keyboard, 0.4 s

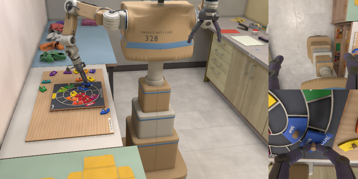R -303 836 1588, 32 95 5, -16 0 99, 6, tips 0 -12 145, 0 11 146. L 338 389 1180, 0 100 0, -98 0 -19, 126, tips 0 75 146, 0 -74 147. Base. Camera 897, 1 49 87, 100 -3 0

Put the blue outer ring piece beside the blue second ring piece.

R> d1 f10 s1 i1 e1 j1 x6
